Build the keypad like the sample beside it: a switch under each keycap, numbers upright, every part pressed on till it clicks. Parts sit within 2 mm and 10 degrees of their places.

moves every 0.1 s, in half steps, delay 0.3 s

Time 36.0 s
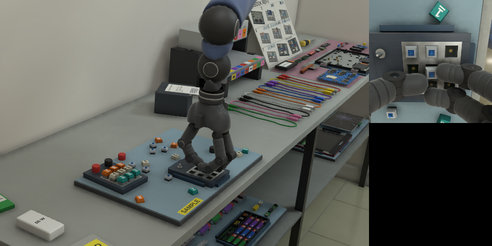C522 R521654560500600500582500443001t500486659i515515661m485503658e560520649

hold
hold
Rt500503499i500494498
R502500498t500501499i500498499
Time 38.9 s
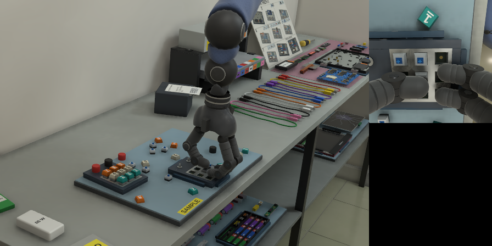C522 R524656559499600500582501443007t500487652i515517660m485516660e560521649

R489454493500498500500t500486513i500501500
R450454481505496506500t500489508
R412470467509494511500t500501499e465474435
R391492457512492515500t500506495e456484420
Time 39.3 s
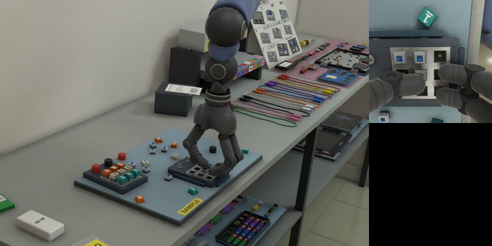C522 R523652559499600500582501443019t500477663i515518660m485518660e560519649

R395504461512490517500t500506494
R429524473t500504496
R465538488503498508500
R492532497
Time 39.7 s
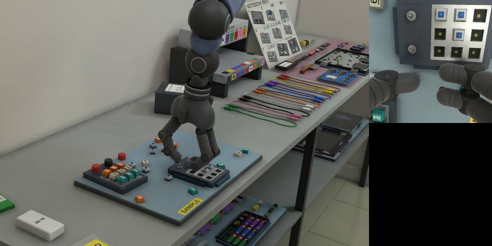C522 R503649552490599507585512448017t500479660i515518660m485518660e552515634

hold
hold
hold
R500498498
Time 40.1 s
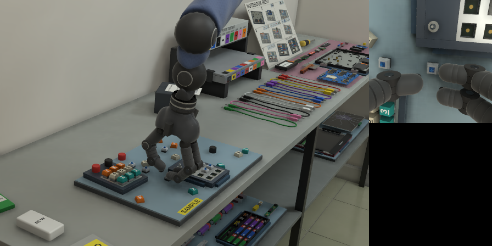C522 R499655551487599508585515449015t500480658i515518660m485518660e550519631

hold
R500500500
hold
hold
